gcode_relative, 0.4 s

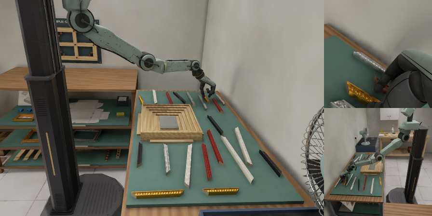R 843 290 53, 3 9 -100, 100 2 3, 10, tips 20 35 148, 21 76 150, 8 52 89, -13 48 80. Base. Camera 374 -1217 614, 9 91 -40, 100 -8 4

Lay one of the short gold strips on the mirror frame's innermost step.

G91 G1 X0.2 Y0.1 Z-12.5 A0.0 B0.0 C0.0 S10.4
